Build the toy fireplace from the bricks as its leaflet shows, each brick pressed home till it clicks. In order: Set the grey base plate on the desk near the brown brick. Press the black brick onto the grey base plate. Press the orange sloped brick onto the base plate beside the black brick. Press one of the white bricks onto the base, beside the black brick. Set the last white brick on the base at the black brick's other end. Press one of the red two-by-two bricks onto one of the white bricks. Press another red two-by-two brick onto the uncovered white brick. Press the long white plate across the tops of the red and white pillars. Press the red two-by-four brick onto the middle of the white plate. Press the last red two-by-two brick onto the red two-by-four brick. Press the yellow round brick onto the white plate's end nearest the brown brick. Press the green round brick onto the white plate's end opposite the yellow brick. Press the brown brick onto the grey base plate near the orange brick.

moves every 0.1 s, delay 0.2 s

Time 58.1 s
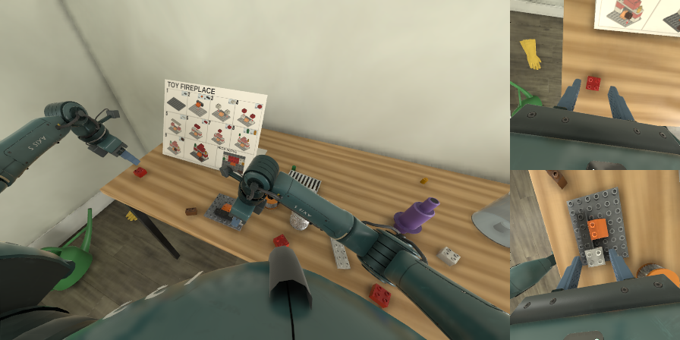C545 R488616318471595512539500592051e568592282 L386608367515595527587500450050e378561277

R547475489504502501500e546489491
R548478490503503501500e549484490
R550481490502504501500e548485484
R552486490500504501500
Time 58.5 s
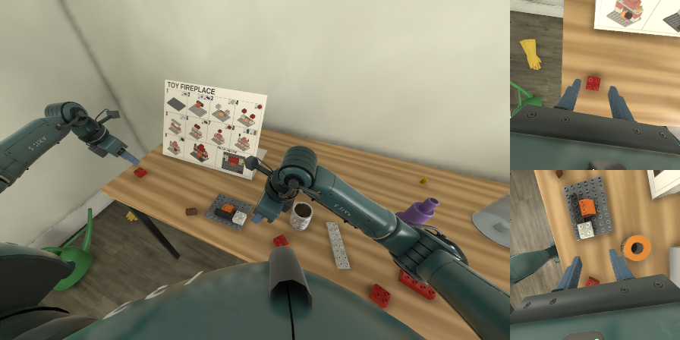C545 R506605314470593519542495591051e588588279 L386608367515595527587500450050e378561277

R553490490499505500500
R554494490498507500500
R553497489497508500500
R553499488497510500500
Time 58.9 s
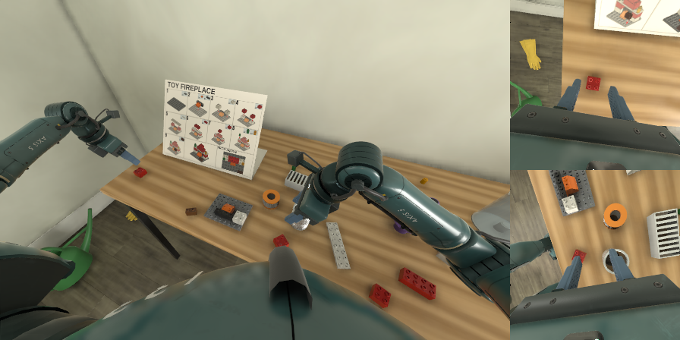C545 R528599309470593522548495588051e607582267 L386608367515595527587500450050e378561277

R553499487497511500500
R553500485497512500500
R553502484497513500500
R553504483497513500500
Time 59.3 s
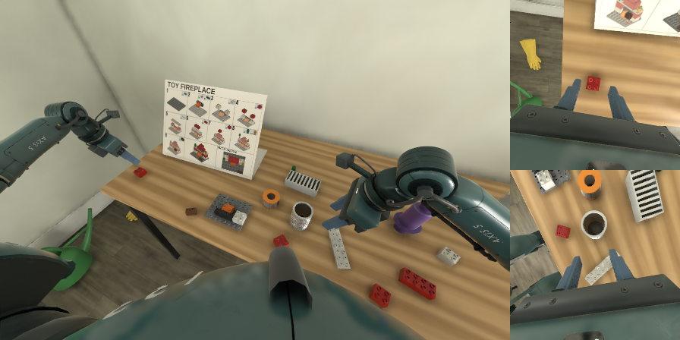C545 R551598304473594522560499580051e623574248 L386608367515595527587500450050e378561277

R552505483498513500500
R547505483499511501500
R540505484499509501500
R541507485500508500500e496411471
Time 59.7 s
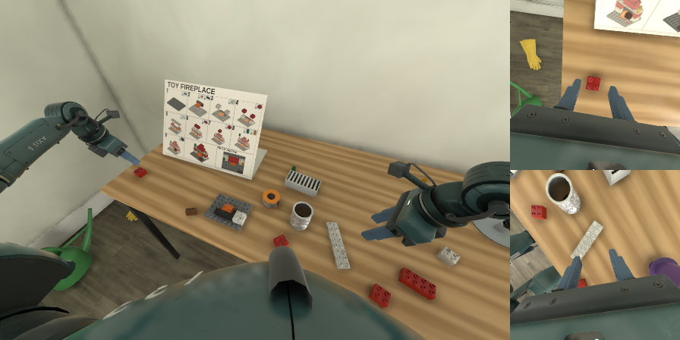C545 R570599298476594524573501568051e632558229 L386608367515595527587500450050e378561277

R546509484500509500500e487425476
R552510486501509501500e485445478
R554513490502507501500
R553515496503505501500
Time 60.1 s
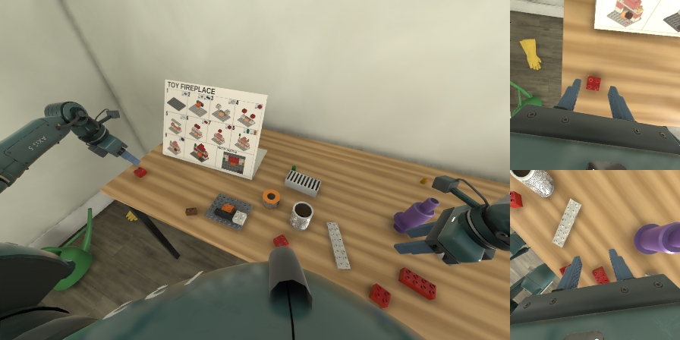C545 R591603291479594526582503557051e630518213 L386608367515595527587500450050e378561277

R553518500503503500500
R549518503
R544517505502500499500
R535513506502500499500
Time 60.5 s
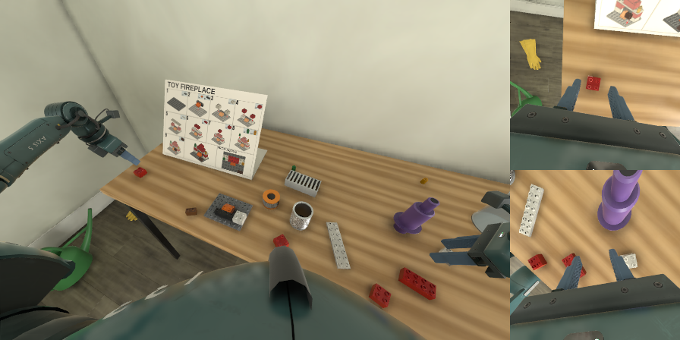C545 R613610290479593531586501552051e629518211 L386608367515595527587500450050e378561277

R523509504
R511505502501500500500
R504502501
hold
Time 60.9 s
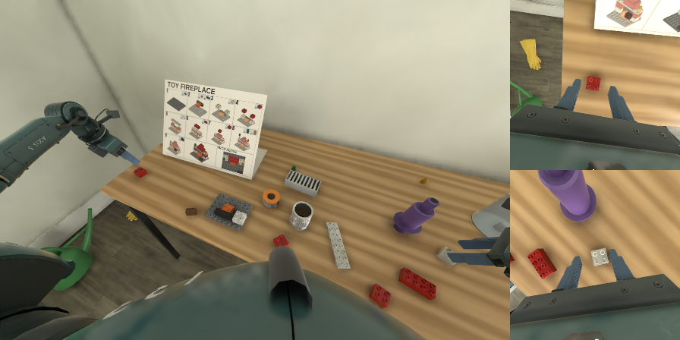C545 R625614292480592533585500552051e631522211 L386608367515595527587500450050e377561277

hold
hold
hold
R500505500500499500500
R500511500
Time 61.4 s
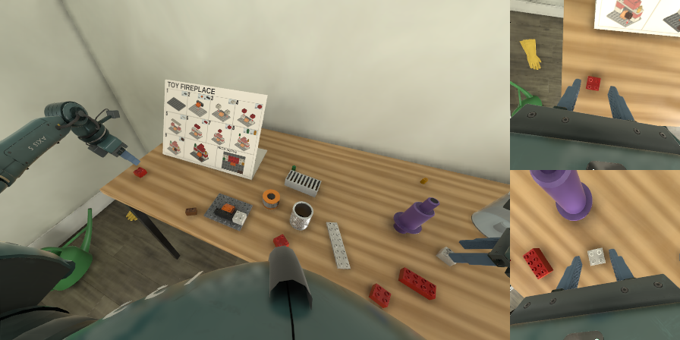C545 R627615292480592534586500552051e631522211 L386608367515595527587500450050e378561277

R500515500500499500500
R500514500
R500512500
R500510500
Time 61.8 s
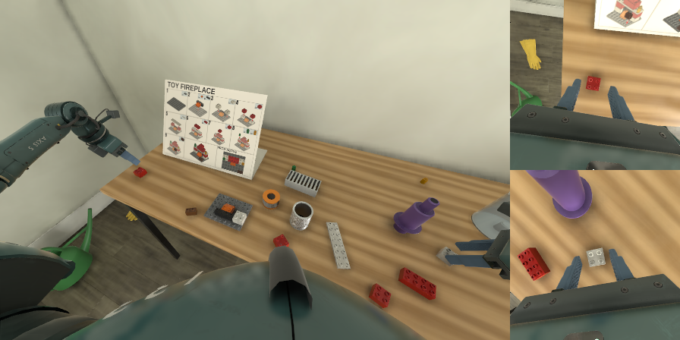C545 R627619292479592534585500553051e632526213 L386608367515595527587500450050e378561277

hold
R500502500
hold
hold
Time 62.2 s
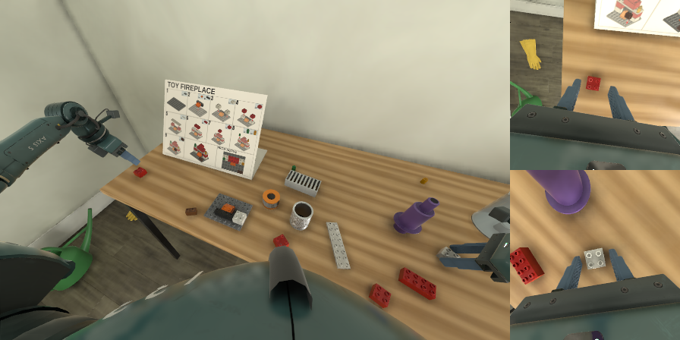C545 R627623292479592534585500553051e632527214 L386608367515595527587500450050e378561277

R500500500500500500460
R500500500500500500460
R500500500500500500460
R500500500500500500460
hold
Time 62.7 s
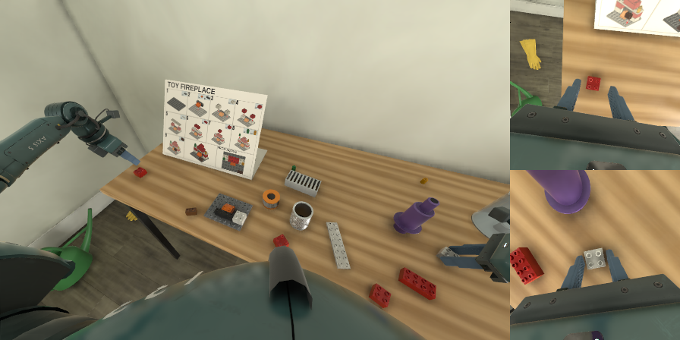C545 R627623292479592534585500553036e632527214 L386608367515595527587500450050e378561277

hold
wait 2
R500491500
R497481500500499500500
R484471497499497499500
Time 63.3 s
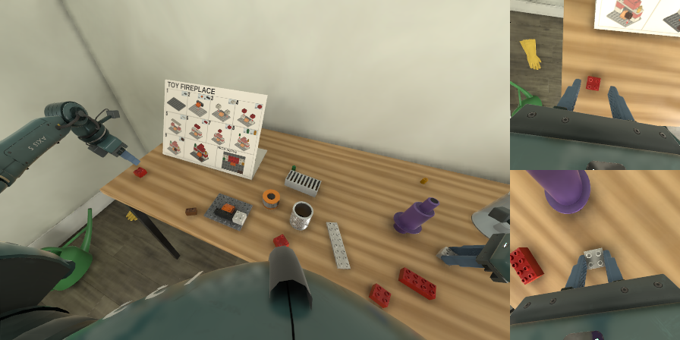C545 R627622292479592534585500553031e632526213 L386608367515595527587500450050e378561277

R470465495497494499500
R462462495497493499500
R459463497497492500500
R457465500498492500500
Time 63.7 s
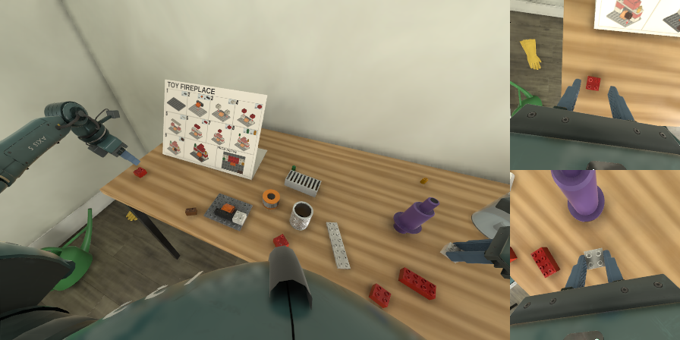C545 R618610291479593530582500558031e629517210 L386608367515595527587500450050e378561277

R456467504498492500500
R455470507498492500500
R455473510499492500500
R462480511500494500500e511527515
